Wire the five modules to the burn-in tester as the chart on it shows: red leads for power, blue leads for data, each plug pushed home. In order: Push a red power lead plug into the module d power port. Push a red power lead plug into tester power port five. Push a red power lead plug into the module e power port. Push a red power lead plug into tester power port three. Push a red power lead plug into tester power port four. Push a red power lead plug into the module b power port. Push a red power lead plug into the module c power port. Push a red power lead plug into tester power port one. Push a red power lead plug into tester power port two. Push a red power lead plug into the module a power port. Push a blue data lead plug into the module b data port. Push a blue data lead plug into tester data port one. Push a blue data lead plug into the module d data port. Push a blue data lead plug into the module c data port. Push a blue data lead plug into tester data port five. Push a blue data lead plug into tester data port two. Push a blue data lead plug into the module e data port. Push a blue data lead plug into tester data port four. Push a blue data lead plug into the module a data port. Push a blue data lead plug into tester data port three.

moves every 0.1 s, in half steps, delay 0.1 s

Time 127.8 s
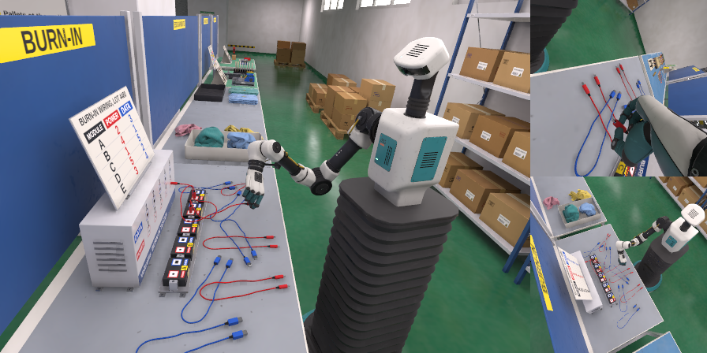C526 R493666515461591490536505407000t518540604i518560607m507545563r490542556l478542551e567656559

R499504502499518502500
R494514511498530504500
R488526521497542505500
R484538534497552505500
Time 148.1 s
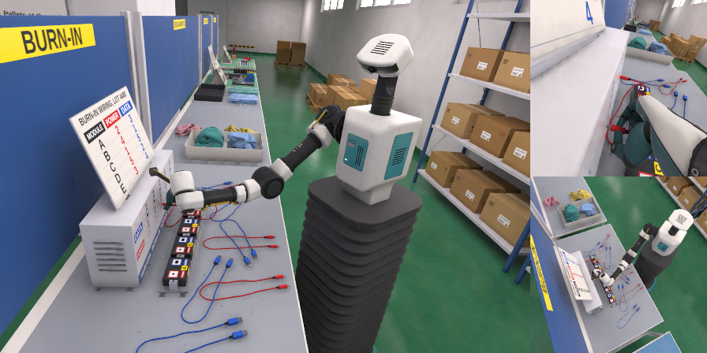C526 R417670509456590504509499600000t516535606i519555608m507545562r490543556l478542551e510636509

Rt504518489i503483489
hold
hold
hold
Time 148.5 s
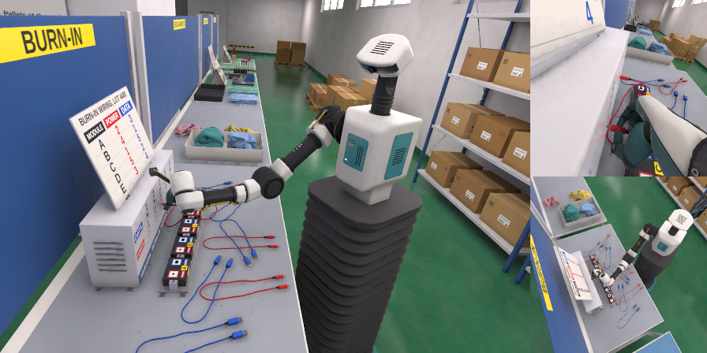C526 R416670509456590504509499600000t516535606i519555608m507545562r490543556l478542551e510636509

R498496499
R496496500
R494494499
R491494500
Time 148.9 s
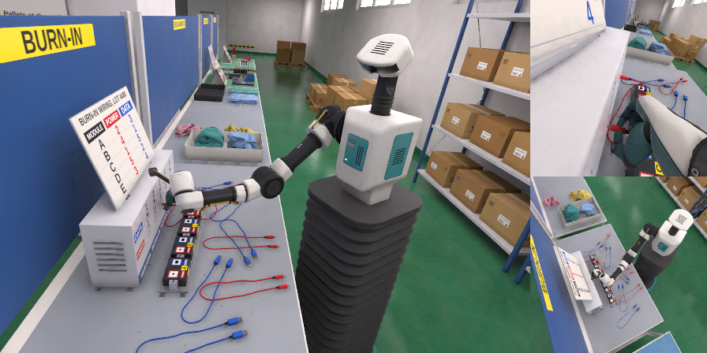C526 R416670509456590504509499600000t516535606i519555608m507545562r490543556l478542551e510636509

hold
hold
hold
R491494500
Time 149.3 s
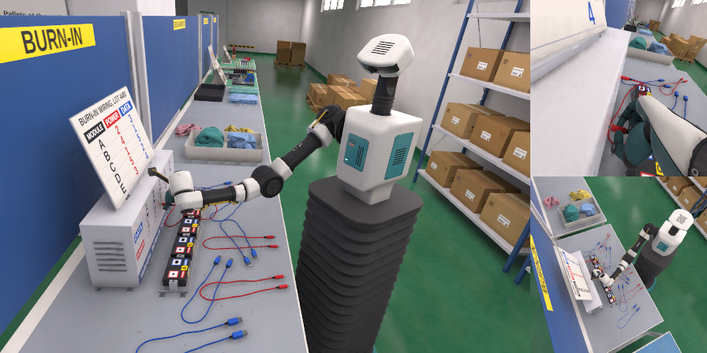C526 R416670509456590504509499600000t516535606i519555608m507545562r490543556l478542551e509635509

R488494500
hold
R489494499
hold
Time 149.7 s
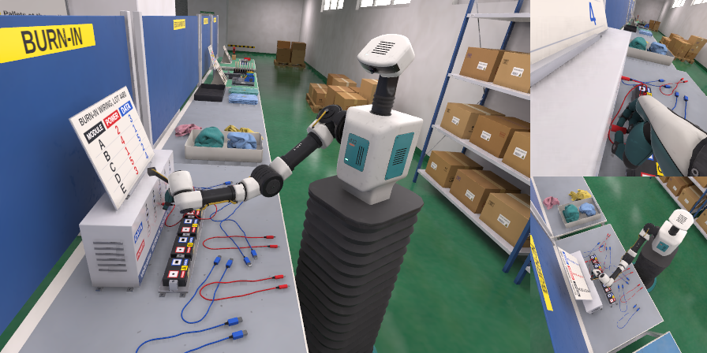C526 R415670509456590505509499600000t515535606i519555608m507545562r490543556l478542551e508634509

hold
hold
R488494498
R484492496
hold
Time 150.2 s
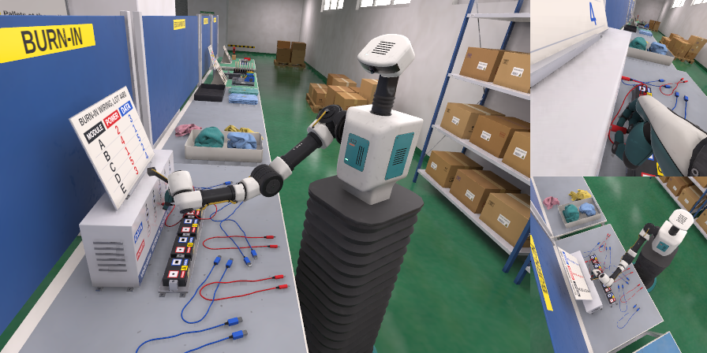C526 R415670509456590505509499600000t515535606i519555608m507545562r490543556l478542551e508634508

hold
hold
R496494498
R501494498
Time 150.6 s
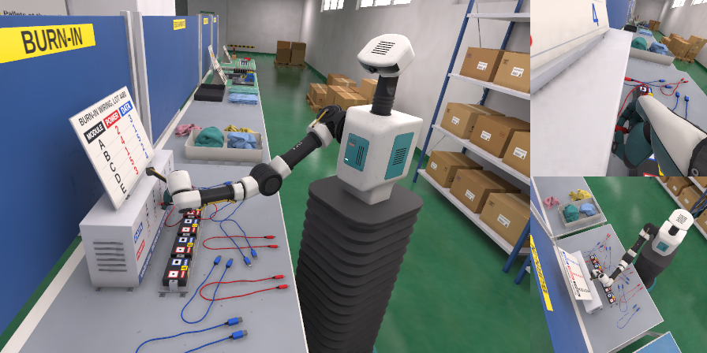C526 R414669509456590505509499600000t515536606i519555608m507545562r490543556l478542551e507633508

R505496498
R509496500
hold
Rt503517490i503485490
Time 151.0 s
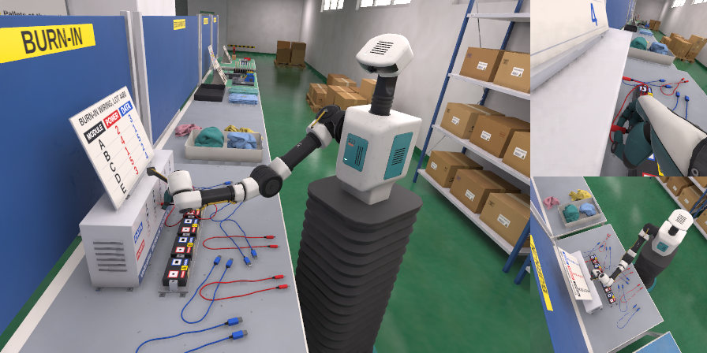C526 R415669509456590504508499600000t516535606i519555608m507545562r490543556l478542551e509635509

Rt502512493i502489493
Rt502509496i501492496
R505494498i500491495
Rt502511494i500490494
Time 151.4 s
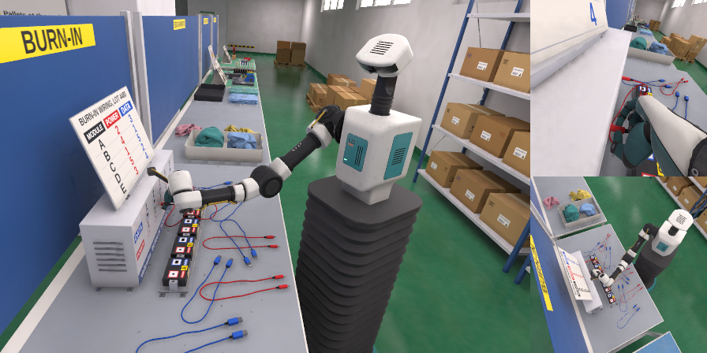C526 R415669509456590504509499600001t517535607i519555608m507545562r490543556l478542551e509635509

R505496498t502511495
R507496499t502512493i502489493
R509496500t503514492i503487492
Rt503516491i502486491
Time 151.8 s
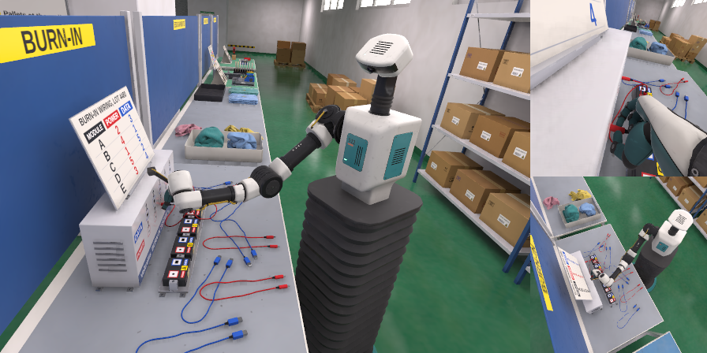C526 R415669509456590504509499600001t517535607i522555609m507545562r490543556l478542551e509635509

Rt502518490i500484489
Rt502519488i503483488
hold
Ri503483489m500500501
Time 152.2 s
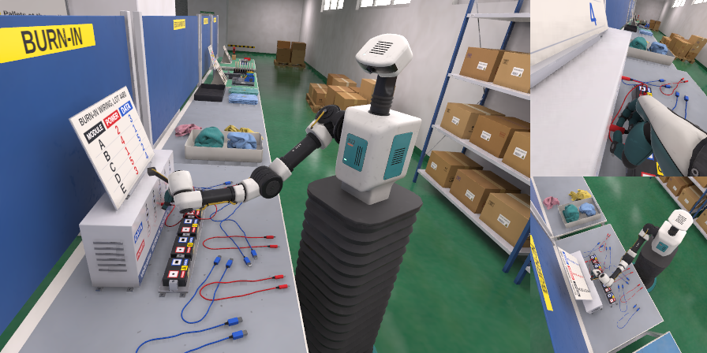C526 R415669509456590504508499600000t517535607i519555608m507545562r490543556l478542551e509635509

R505496498t502513492i502490492m500499503r500499502l501500501
R504496497t501502497i500502497m500498507r500498506l501498505
Rt500494499i499511499m500500507r501496507l501497506
R504494500t500493500i499511500m500500505r500498507l500499504
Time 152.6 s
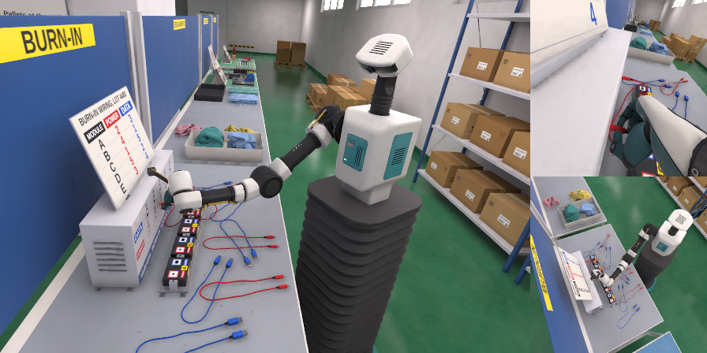C526 R415670509456590504508499600001t518535606i519557607m507543567r490542560l478540554e509635509

R509488500t500492502i499510501m500500506r500499505l500500503
R515482501t500497501i499503501r500500502l501500503
R523470499r500500502l501500502
R530458498l500500502
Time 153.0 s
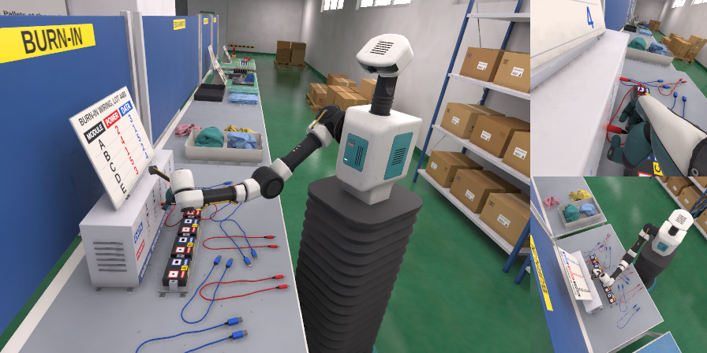C526 R417667509456590504509499600013t518527607i517567608m507543574r490540565l479539559e510637509

R539444496l500500501
R546434500
R544430508496492495500
R537438520490480490500i500499500
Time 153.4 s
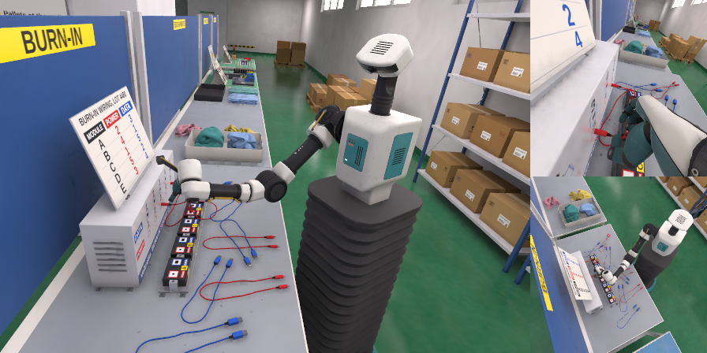C526 R424657509456590504508500600013t517527607i517567608m507543574r490540566l478539559e513639509

R519454536483460486500t500503499i501497499m500500499r500500499l500500499
R506470544480442482500t500501500i500499500m499500500l501500500
R500478541485428482500t500503499i500497499m500500499
R507476529490422485500t500499500i499500500m500500501l500500501
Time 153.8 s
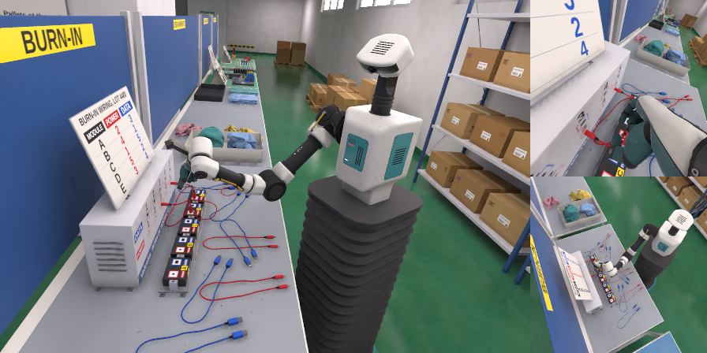C526 R427649515470593479473513595010t517529606i517565608m506543574r490540566l479539559e513645523

R515478515495420488500t500499500
R521478507500420488500t500499500i500501500
R528482504505420491500
R533484502507420492500
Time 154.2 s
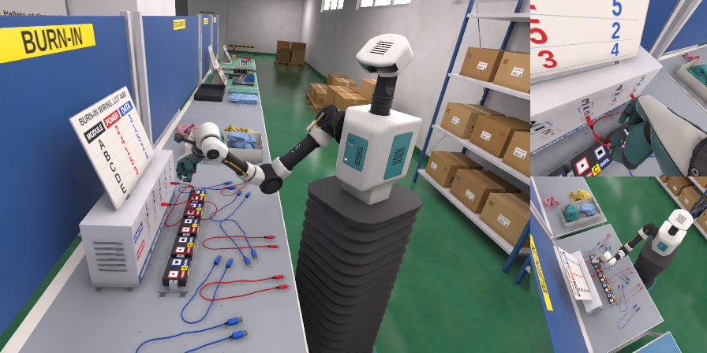C526 R431646517490594468433518572011t517528606i517565607m506543575r490540566l478539560e512646536

R537490500508422493500
R540492497511422492500
R545498497511424492500
R547502498511424492500
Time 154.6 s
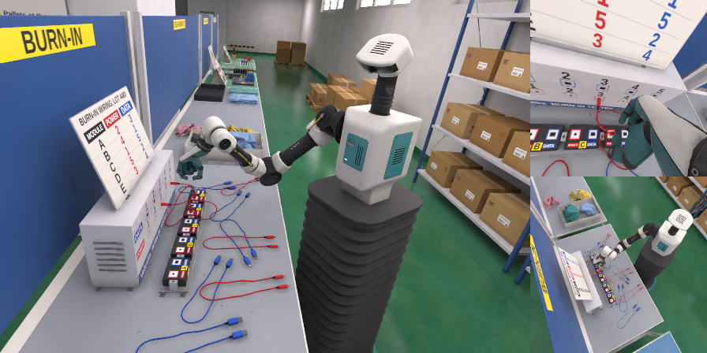C526 R440645518513596477405519524011t517529606i518566607m506543575r490540566l478539560e512644554

R549506502511424492500
R551510503512426491500
R552514505512428491500
R552516505510430490500
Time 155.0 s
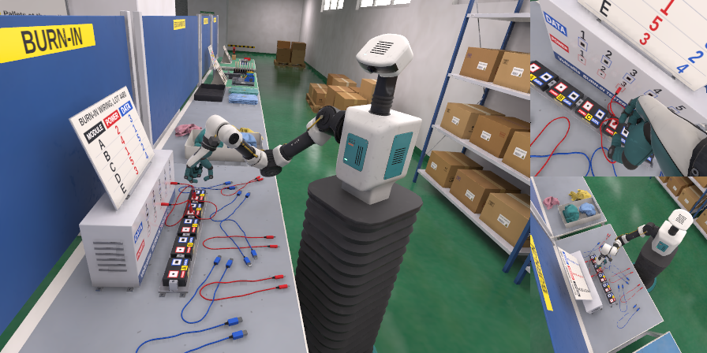C526 R450648519526596496406524476011t517529606i518566607m506543575r490540566l478539560e513641567

R552520510508430489500
R554522514508428486500
R554524518506430485500
R553524520502432483500
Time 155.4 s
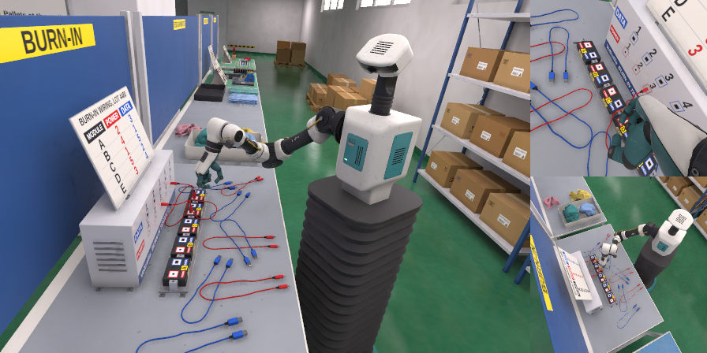C526 R459652522531594513426533441011t517529606i518566607m506543575r490540566l478539560e514637576

R552526526502432480500
R550528530498432478500
R548528533493434476500
R548528538488436475500
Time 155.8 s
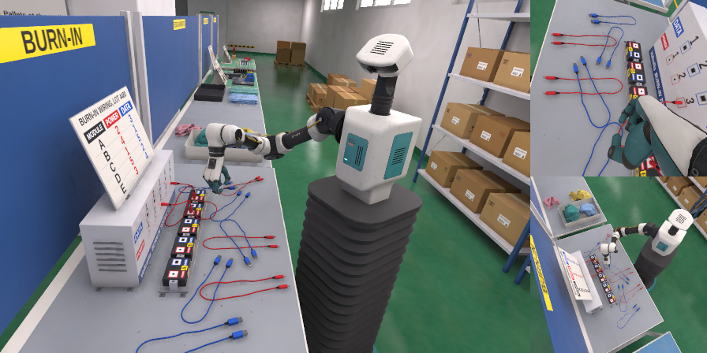C526 R469657528533590529465540415011t517529606i518566607m506543575r490540566l478539560e516631584

R546526541483438473500
R543526546477442471500
R537522550471448470500
R531520551468454471500
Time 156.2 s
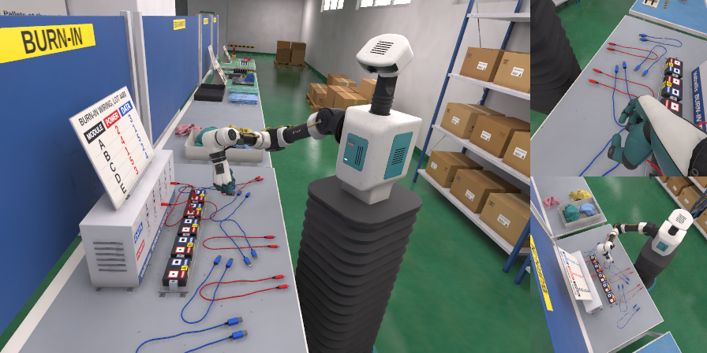C526 R479663539537587532515528405011t517529606i518566607m506543575r490540566l478539560e517623594

R524514547466464475500
R517510539468476480500
R510504528475486487500
R504502518484494491500
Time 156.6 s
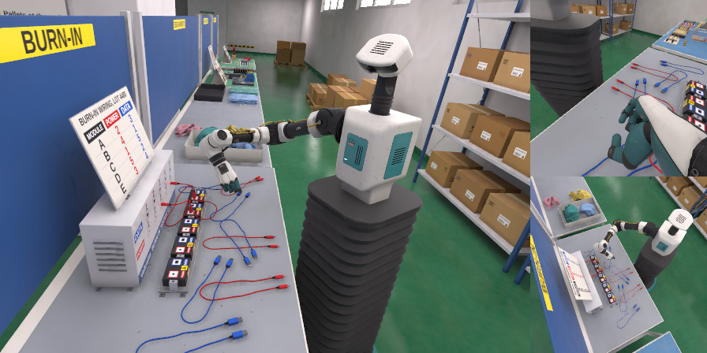C526 R483666546545587521535504407011t517529606i518566607m506543575r490540566l478539560e518618597

R502498508491498495500
hold
hold
hold
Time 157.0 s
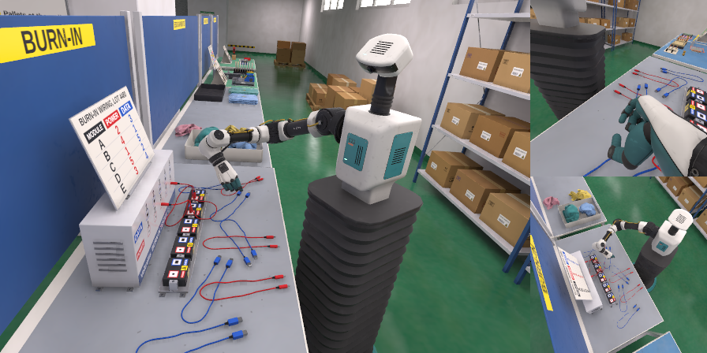C526 R483666547546587518536500407011t517529606i518566607m506543575r490540566l478539560e518618598

B499499500
B497498501
B493495503
B489492505
B486489507
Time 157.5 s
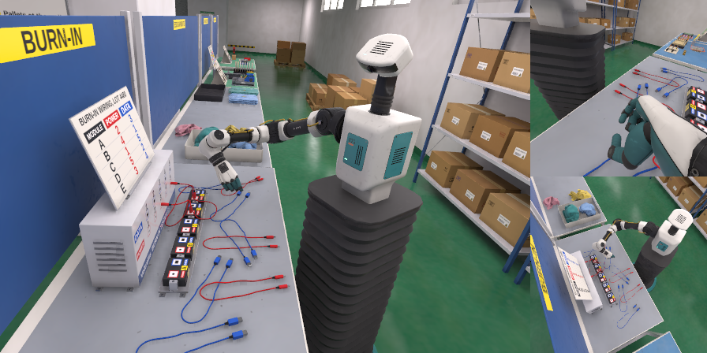C526 R483666549546587518537500407011t517529606i518566607m506543575r490540566l478539560e518618600

B482486508
B479484509
B476482510
B473480512
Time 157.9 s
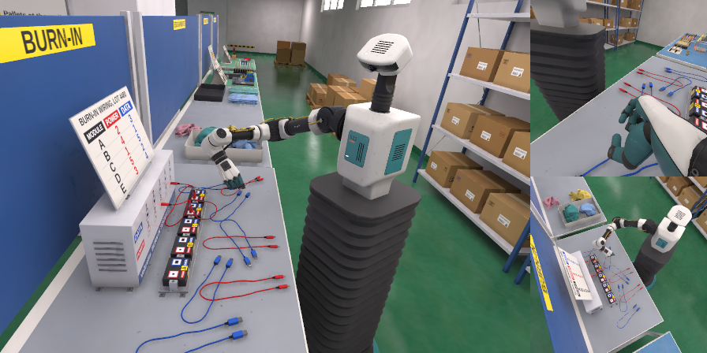C526 R485666555546587519539500408011t517529606i518566607m506543575r490540566l478539560e519618606

B471478513
B468476514
B467474514
B465473515
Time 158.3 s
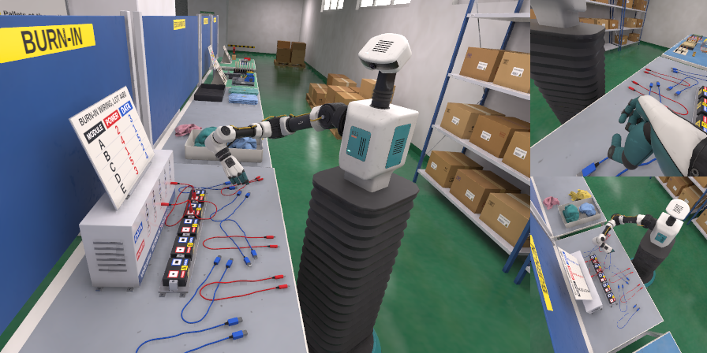C526 R489666566545587521543500410011t517529606i518566607m506543575r490540566l478539560e520618620

B463472516
B462471517
B462470517
B462471517
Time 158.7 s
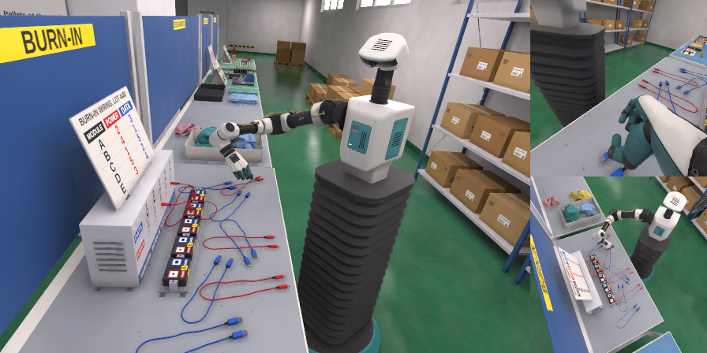C526 R492666580544587523547500412011t517529606i518566607m506543575r490540566l478539560e521618636

R501498498 B462471517
B462471516
B464472516
B465473516
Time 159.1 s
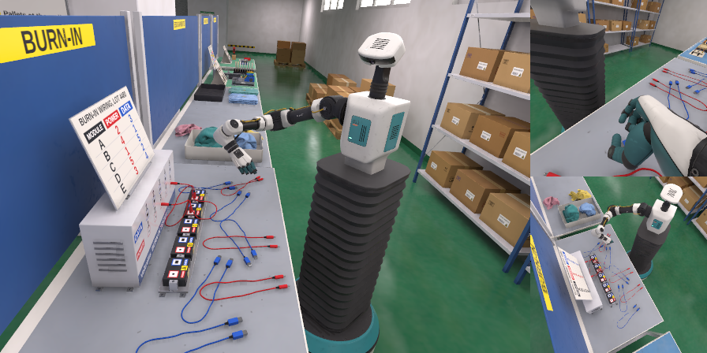C526 R495666594543587525551500414011t517529606i518566607m506543575r490540566l478539560e521618651

B466474515
B468476514
B470477513
B472479512
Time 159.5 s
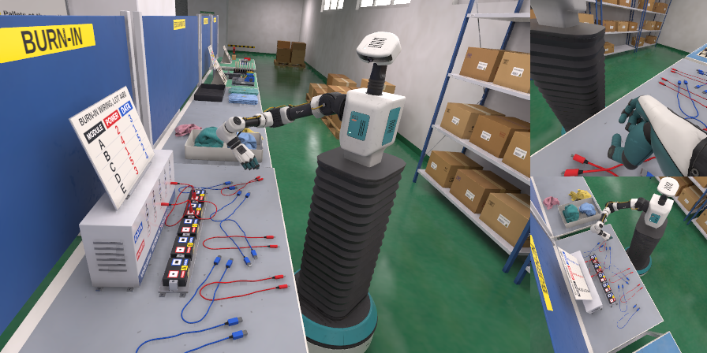C526 R497666607542587527555500416011t517529606i518566607m506543575r490540566l478539560e521618664

B475481511
B478484509
B482486508
B485489507
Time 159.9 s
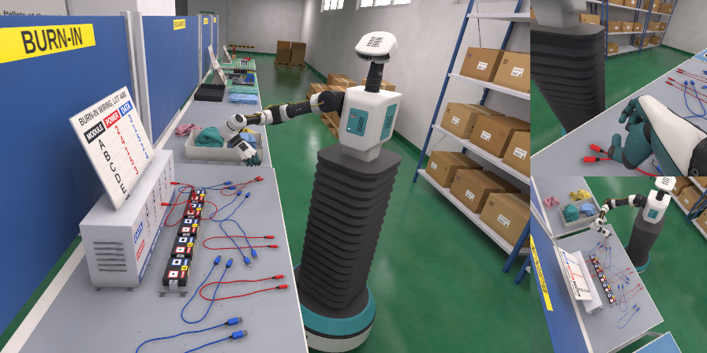C526 R498666615541587528557500418011t517529606i518566607m506543575r490540566l478539560e520618672

B488492505
B492494503
B496496502
hold
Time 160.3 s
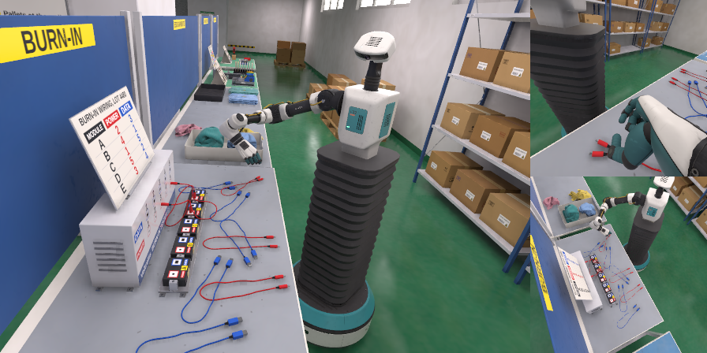C526 R498666620540587529559500419011t517529606i518566607m506543575r490540566l478539560e520618677

hold
hold
hold
hold
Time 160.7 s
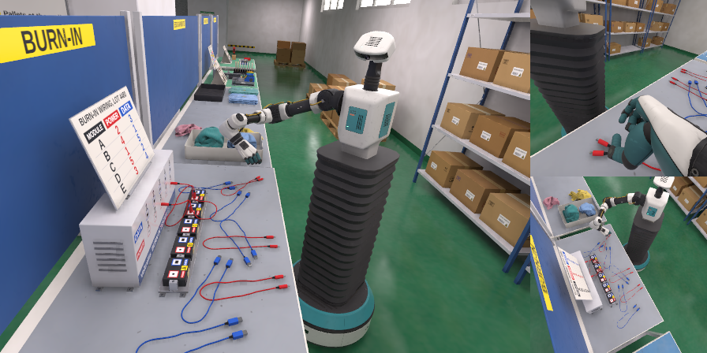C526 R498666620540587529559500419011t517529606i518566607m506543575r490540566l478539560e520618677

R500508500501500498500
R499524497
R498548495502500496500
R498564495505500496500
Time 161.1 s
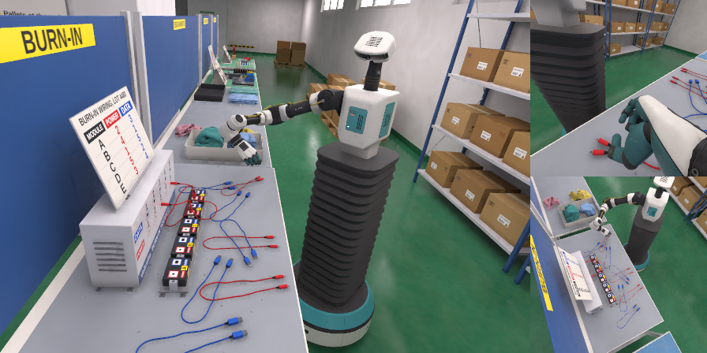C526 R498670620541586529559500419011t517529606i518566607m506543575r490540566l478539560e521623674

R499572493505498496500
R501566494504498497500
R502548496
R503532499
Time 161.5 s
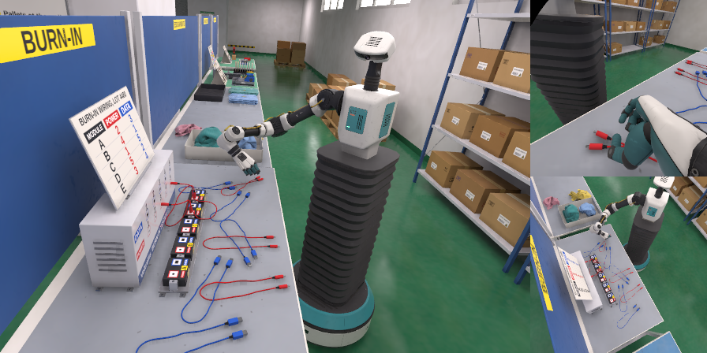C526 R497683619544584532559500419011t517529606i518566607m506543575r490540566l478539560e525635665

R502514501500500500500
hold
R501496498
hold
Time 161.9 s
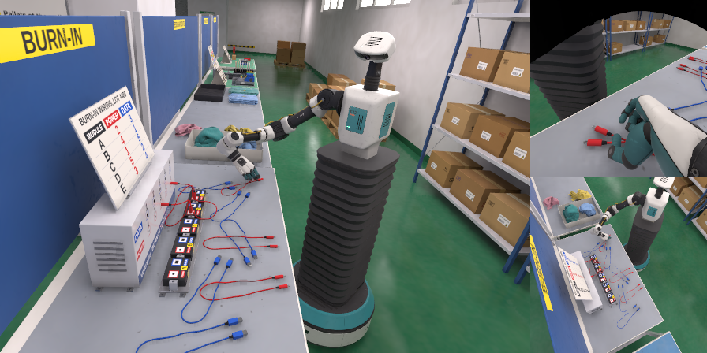C526 R497686619544584532559500419011t517529606i518566607m506543575r490540566l478539560e525637664

hold
hold
R513504505
R525512509502502501500
R532516513502504501500
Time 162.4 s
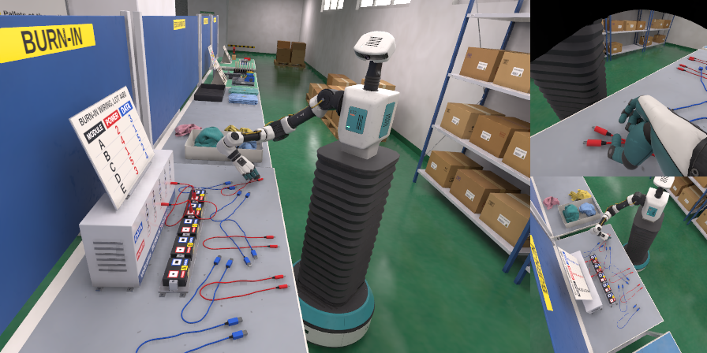C526 R498687619544584532559500419011t517529606i518566607m506543575r490540566l478539560e525636664

R532516513500506500500
R532516513
R530516512500504500500
R519516506
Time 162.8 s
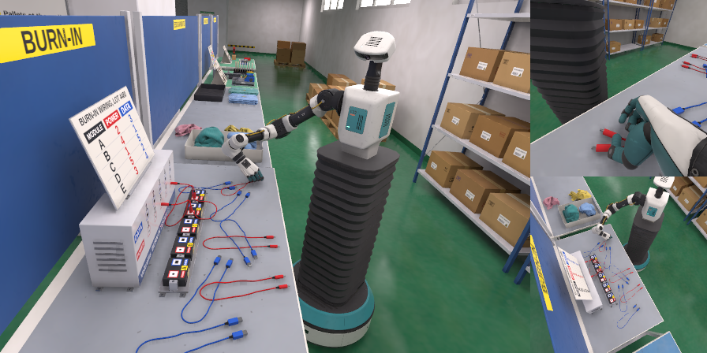C526 R504690622545584531557500418011t517529606i518566607m506543575r490540566l478539560e528635671

R511516501
R506510494
R508504490
R509504487t498500501
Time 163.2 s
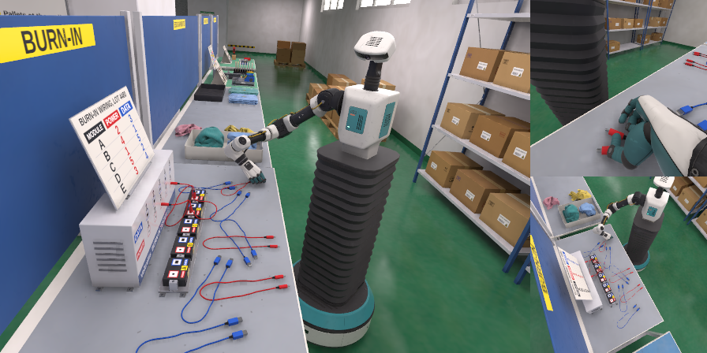C526 R506693622545584531556501417011t519529605i518566607m506543575r490540566l478539560e530636672

R510504485
R510506485t497500501
R510506485t496500501
R510506485t495500501
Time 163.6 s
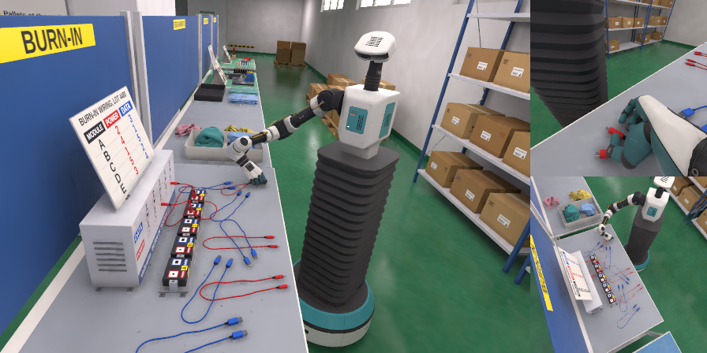C526 R508694620545584531556501417011t520528606i518566607m506543575r490540566l478539560e531637671

R509504484t494501500
R509504484t493502500
R508502486
R507494492t493501499
